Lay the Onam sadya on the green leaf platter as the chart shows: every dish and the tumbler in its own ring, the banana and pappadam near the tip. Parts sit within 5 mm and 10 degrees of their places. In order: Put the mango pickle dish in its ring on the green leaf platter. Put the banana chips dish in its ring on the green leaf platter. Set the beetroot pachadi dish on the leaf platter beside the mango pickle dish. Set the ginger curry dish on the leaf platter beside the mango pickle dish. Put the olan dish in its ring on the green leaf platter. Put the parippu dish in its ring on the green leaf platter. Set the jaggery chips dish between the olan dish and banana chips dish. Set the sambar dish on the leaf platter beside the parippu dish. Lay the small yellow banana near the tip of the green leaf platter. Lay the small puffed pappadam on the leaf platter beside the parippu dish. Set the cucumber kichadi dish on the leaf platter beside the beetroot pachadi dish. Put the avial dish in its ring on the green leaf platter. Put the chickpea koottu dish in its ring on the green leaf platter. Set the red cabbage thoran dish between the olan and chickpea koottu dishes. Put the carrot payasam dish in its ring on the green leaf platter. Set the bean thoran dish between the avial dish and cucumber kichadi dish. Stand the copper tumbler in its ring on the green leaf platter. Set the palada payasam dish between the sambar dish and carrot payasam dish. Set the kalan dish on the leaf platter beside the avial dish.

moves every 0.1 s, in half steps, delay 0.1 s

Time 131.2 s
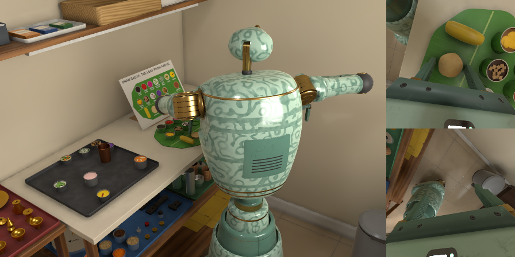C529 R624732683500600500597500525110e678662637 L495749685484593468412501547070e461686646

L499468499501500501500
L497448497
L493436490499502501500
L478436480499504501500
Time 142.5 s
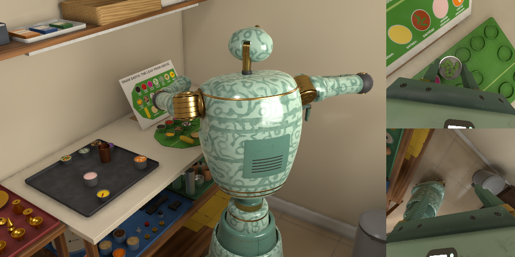C529 R624732684500600500597500525110e678662637 L477739743499588548600500503049e460682647

L500542500
L499528499
L499514499
L501506499500500500514
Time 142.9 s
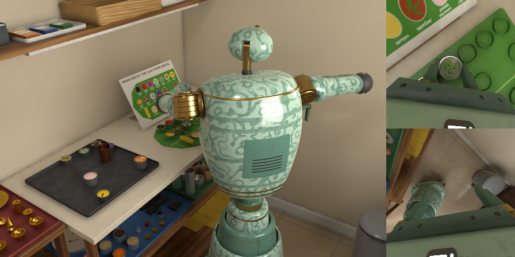C529 R624732684500600500597500525110e678662637 L477746743499587549600500503049e462685647

L501502499
hold
hold
hold
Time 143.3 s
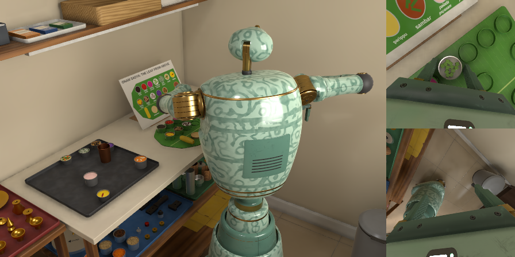C529 R624732683500600500597500525110e678662637 L477746743499587549600500503063e462685647

hold
L500486500
L499470499
L493452496e476474499
L487442491499498501500
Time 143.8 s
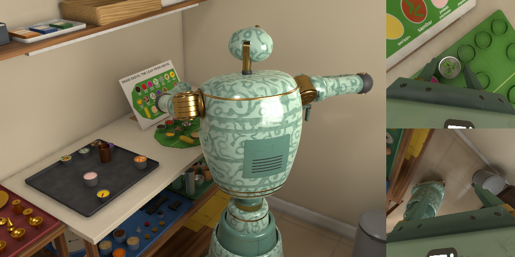C529 R624732684500600500597500525110e678662637 L476739743498587549600500503063e459683647

L475442480499496501500
L461454469500492500500
L442474454499490499500
L426488442496488499500
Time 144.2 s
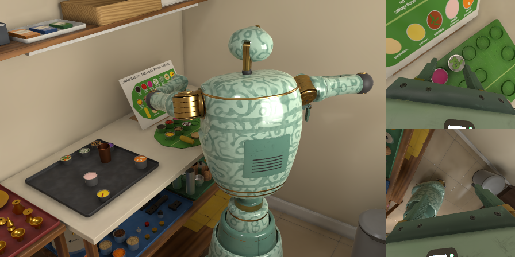C529 R624732684500600500597500525110e678662637 L469731736496588548600500508063e447679641

L418496435496486499500
L418500432497484500500
L414502431497484500500
L414500431496486499500
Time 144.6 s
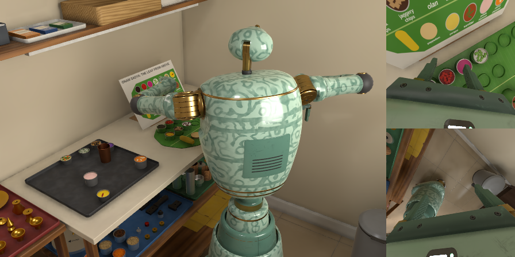C529 R624732683500600500597500525110e678662637 L448730719490588545598500521063e432678628

L414502431496486499500
L415502432496484499500
L414500431496484499500
L415500432497484500500
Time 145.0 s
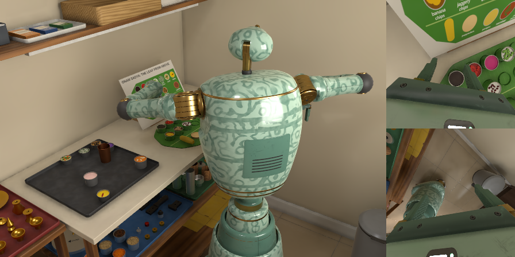C529 R624732683500600500597500525110e678662637 L432730706486590542595500531063e421676614

L415500432497484500500
L417500431496486499500
L417500431497486497500
L415500432499484499500
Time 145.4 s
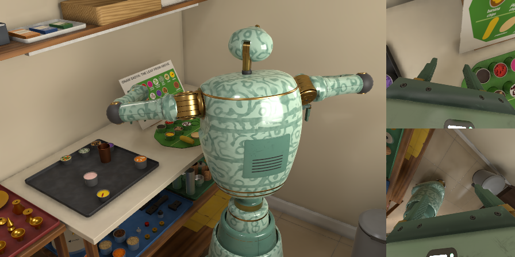C529 R624732683500600500597500525110e678662637 L413730691482590539591500542063e414673599

L417500431497484500500
L418500432497486500500
L417500434496486499500
L415500432497484497500
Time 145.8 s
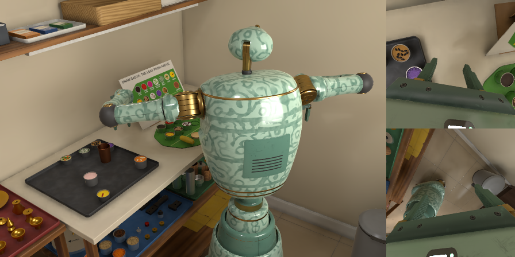C529 R624732683500600500597500525110e678662637 L395731676479591535586500552063e411669586

L417500431499484499500
L417500431499486499500
L418500432497486500500
L418500432497484500500
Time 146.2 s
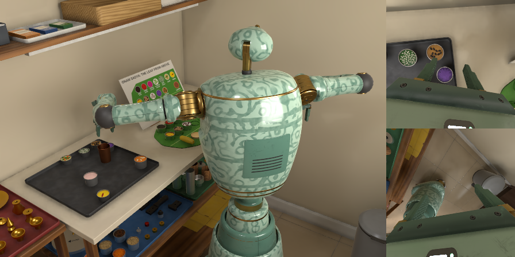C529 R624732683500600500597500525110e678662637 L376731661476592531579500561063e410665577

L415498432499484499500
L417498434499484499500
L418500432499486499500
L418500432499486499500
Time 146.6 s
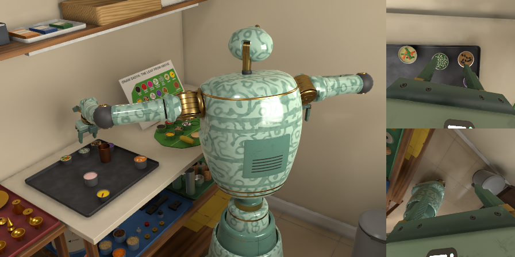C529 R624732683500600500597500525110e678662637 L356731644474593527571500571063e410663572

L424498438497486500500
L434500444497486500500
L443502453499488499500
L453504462499492499500
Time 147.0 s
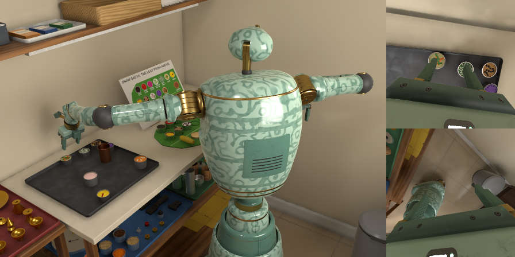C529 R624732683500600500597500525110e678662637 L343731633472593524564500577063e411664574

L471508476499496501500
L484508485499496501500
L491506492
hold
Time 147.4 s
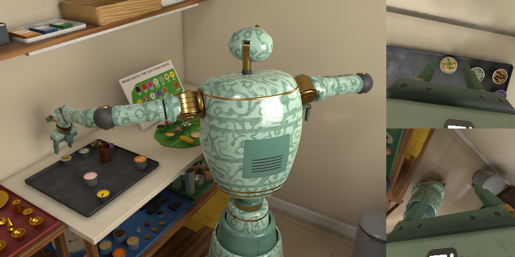C529 R624732683500600500597500525110e678662637 L338733630472593522562500578063e411666576

hold
hold
hold
L501512499
L503528497
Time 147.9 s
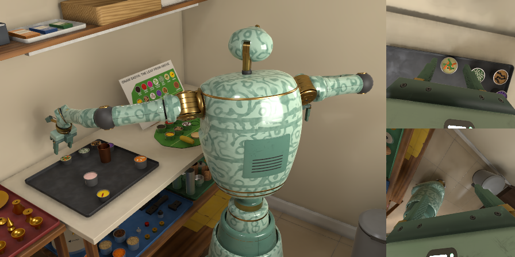C529 R624732683500600500597500525110e678662637 L338735629472593522562500579063e411666576

L504544498
L504552498
L503546497
L501530499
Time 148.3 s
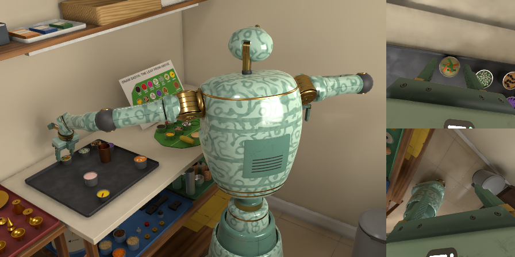C529 R624732683500600500597500525110e678662637 L339744629472593522562500579063e411671579

L501516499
hold
L500502500
L500500500500500500481
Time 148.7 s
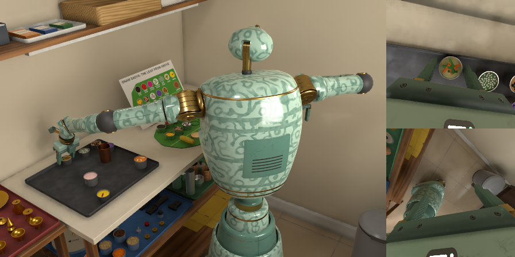C529 R624732683500600500597500525110e678662637 L339746629472593522562500578063e412672579

hold
hold
hold
hold
L500498500500500500493
L500498500500500500504
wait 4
L501486499500500500490
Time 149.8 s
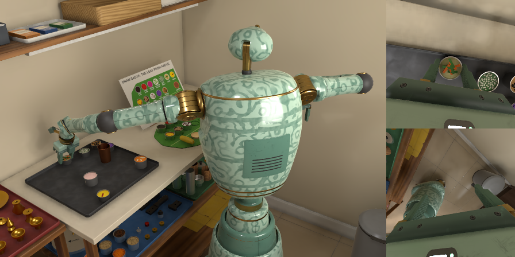C529 R624732683500600500597500525110e678662637 L339746629472593522562500578049e412672580

L500472500
L500452500
L504436501501500499500
L514434505
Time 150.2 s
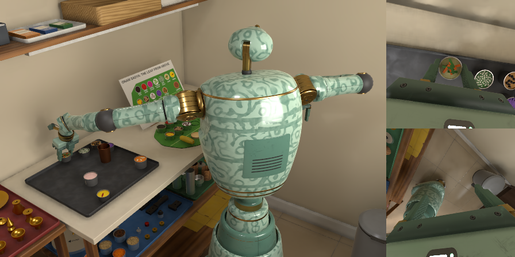C529 R624732683500600500597500525110e678662637 L339739629472593522562500578049e411667576

L524442512
L536462520
L549478526
L561488532
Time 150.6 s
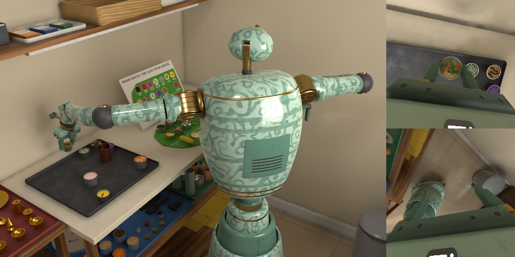C529 R624732683500600500597500525110e678662637 L345728633472593522562500579049e411662570

L566492534
L562496533
L552496526
L537496518
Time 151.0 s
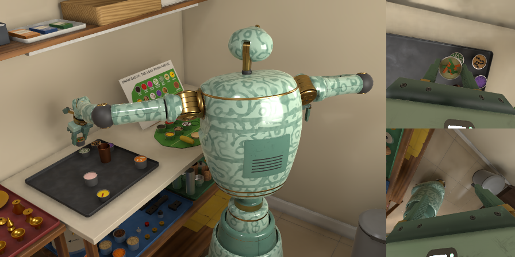C529 R624732683500600500597500525110e678662637 L359727640472593522562500579049e411660568

L524498512
L513498507
hold
hold
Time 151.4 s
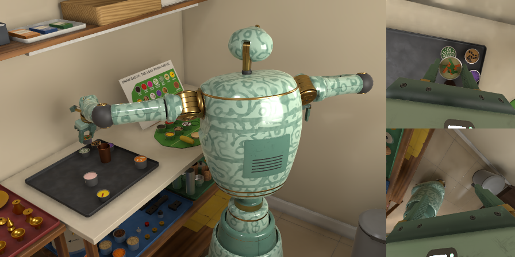C529 R624732683500600500597500525110e678662637 L363726642472594522562500578049e411660568

hold
L500500500501500501500 B502499499
B506494494
B511488488
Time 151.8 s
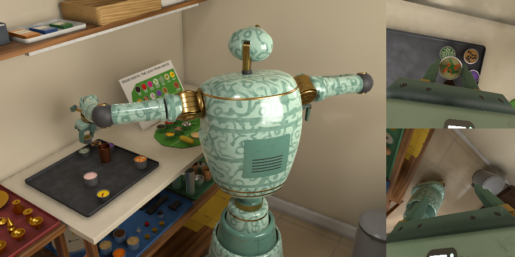C529 R627732684500600501597500524110e679662638 L365727647473593524563499578049e412660570

B517483483
B522479478
B524476475
L500498500 B526474474
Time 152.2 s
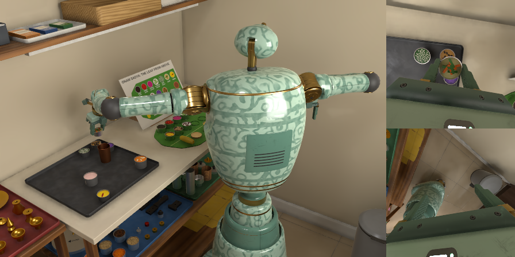C529 R639732690500600500598500518110e690662640 L376727668474593525568499574049e418660590

B526474473
B524475474
B522478478
B518483483
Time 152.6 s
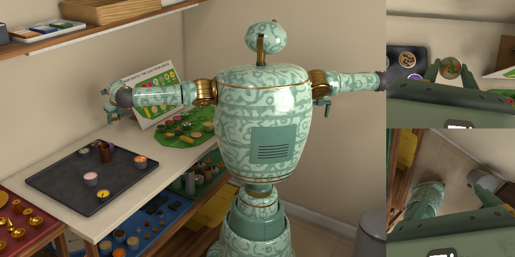C529 R656732696500600500599500510110e702662642 L392726694476593527573500568049e427660613

B512488488
B506494493
hold
hold
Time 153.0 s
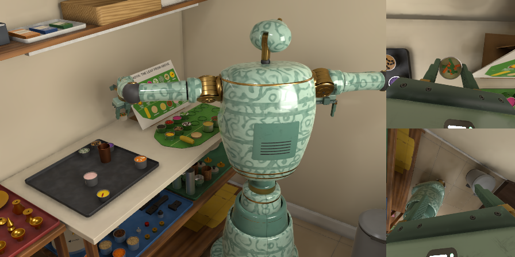C529 R661732698500600500600500508110e706662643 L397726702476593527575500567049e430660620

hold
hold
hold
hold
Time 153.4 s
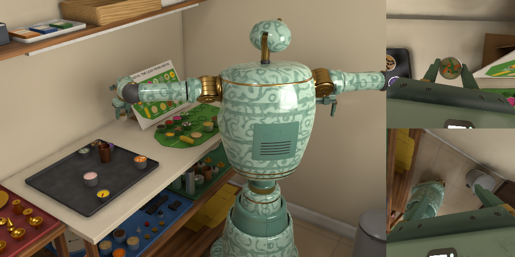C529 R661732698500600500600500508110e706662643 L397726702476593527575499567049e430660620

L513500501
L528498505
L550498508
L570500513
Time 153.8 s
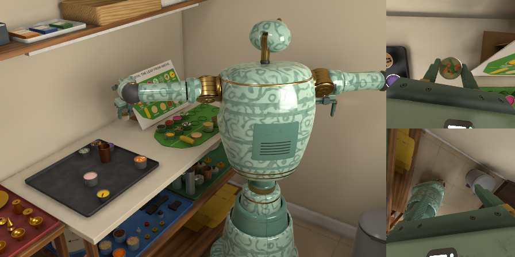C529 R661732697500600500600500508110e706662643 L405726703476593527574499567049e430659619

L588500517
L597500522
L603500527
L603500533
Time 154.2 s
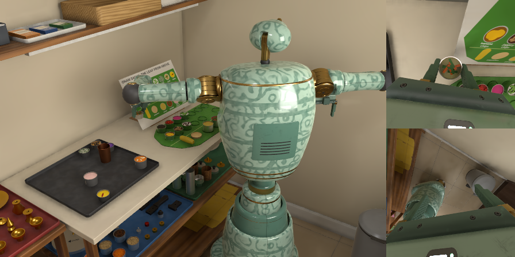C529 R661732697500600500600500508110e706662643 L423727708476593527574500567049e431662623

L602500537
L599500540
L598500547
L594500552
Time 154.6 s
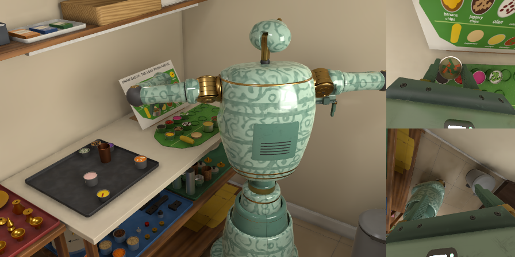C529 R661732697500600500600500508110e706662643 L445727717476593527574500567049e434670635

L593502556e533532582
L589502560
L587500565501500501500
L585500568
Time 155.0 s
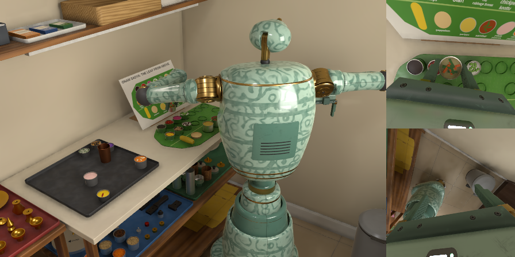C529 R661732698500600500600500508110e706662643 L465728731476593527574500567049e442677654

L579498574
L576500576
L571500579
L567500581
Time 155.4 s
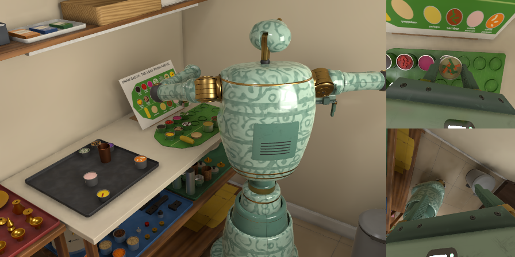C529 R661732698500600500600500508110e706662643 L484728750476594526574500567049e458681672

L561500578
L552502573
L540508559
L530516544
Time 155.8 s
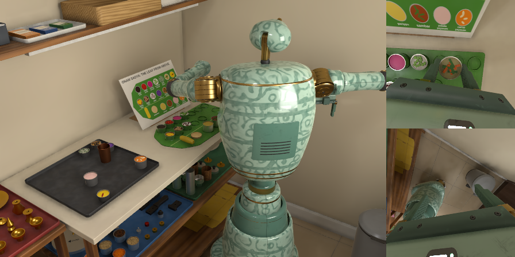C529 R661732698500600500600500508110e706662643 L495730765476594526574500567049e476680684

L517522526
L506520511
L500514503
hold
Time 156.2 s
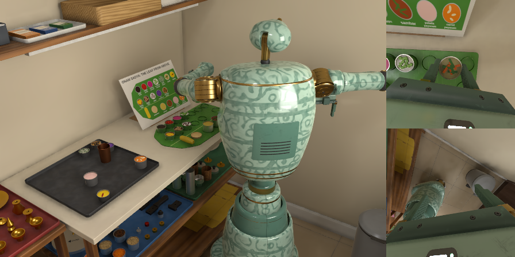C529 R661732698500600500600500508110e706662643 L497733768476593527574500567049e481681686

hold
hold
hold
L499512499
L501528499
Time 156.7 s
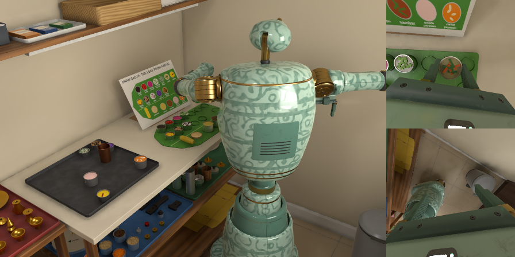C529 R661732698500600500600500508110e706662643 L496734768476593527574500567049e481682686

L504544498
L501552499
L501544499
L501530499
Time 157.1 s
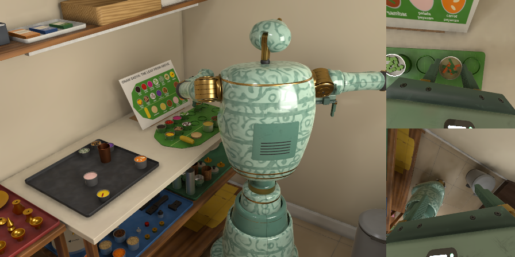C529 R661732698500600500600500508110e706662643 L497745768476593527574500567049e484686686

L499516499
L500506500500500500515
hold
hold
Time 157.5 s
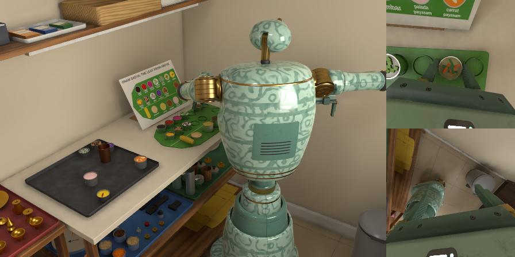C529 R661732698500600500600500508110e706662643 L497747768476593527574500567064e485687686

hold
hold
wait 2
L499486499
L499470499
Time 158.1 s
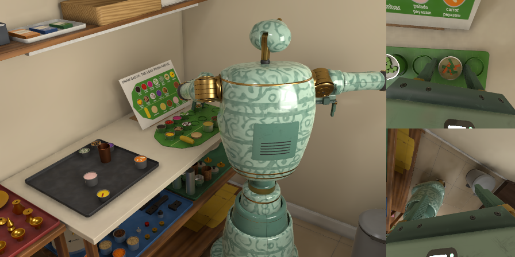C529 R661732698500600500600500508110e706662643 L497746768476593527574500567064e484686686

L496452496
L490438490
L475442480499498499500
L461454469499494499500
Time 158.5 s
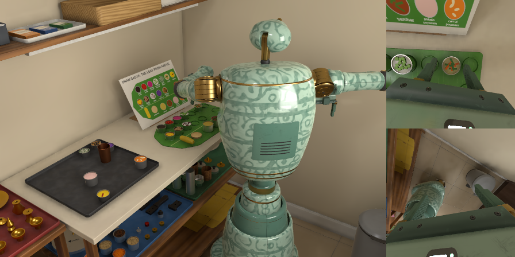C529 R661732698500600500600500508110e706662643 L494734765476593527574500567064e478683684

L442472454499492499500e432488470
L427490443496492499500
L418498435497490497500
L417500431497490497500
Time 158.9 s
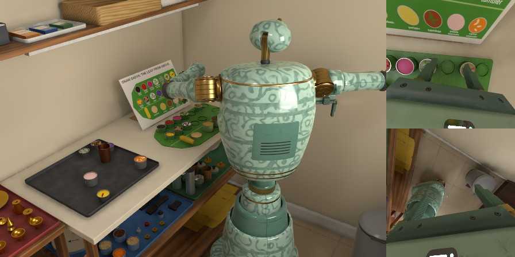C529 R661732698500600500600500508110e706662643 L480731754476594525570499572064e462681675

L412500430496490499500
L412502430496490496500
L414502431496490496500
L414500431497490497500
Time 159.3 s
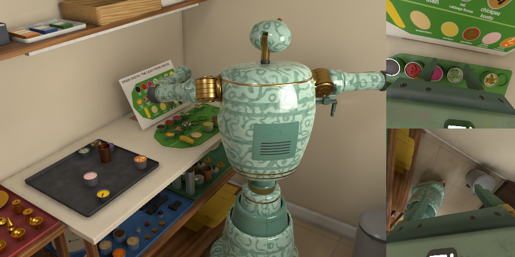C529 R661732698500600500600500508110e706662643 L461731739476595521564499577064e447679660

L417502431497490497500
L414502431496490499500
L414500431496490499500
L415500432497490497500
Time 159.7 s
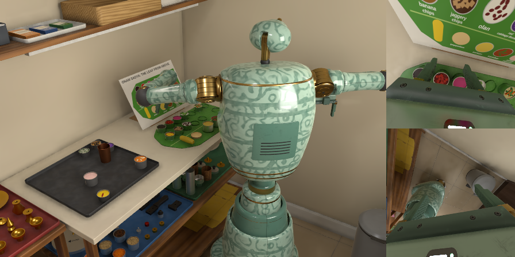C529 R661732698500600500600500508110e706662643 L442731724476595517558500581064e437675644

L417500434498490496500
L417500431497490497500
L417498431497490497500
L415498432499490499500
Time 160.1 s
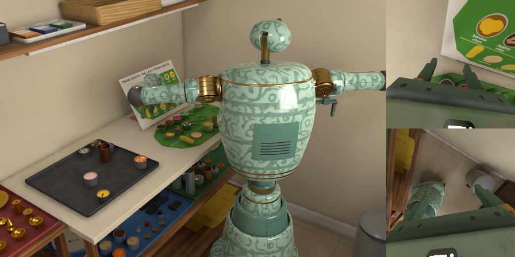C529 R661732698500600500600500508110e706662643 L424731709477596514552500585064e432667630

L415500432499490499500
L415500432497490497500
L418500432498490496500
L417500431500490497500
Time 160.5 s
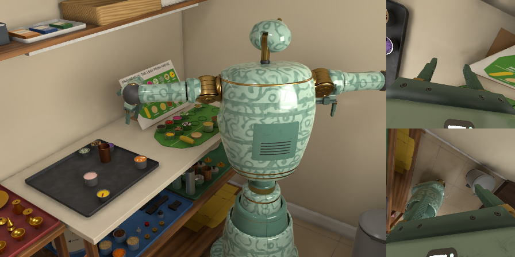C529 R661732698500600500600500508110e706662643 L405731694478597512546500589064e430660619

L418500432499490499500
L417500434497490497500
L418498435497490497500
L417498434499490499500
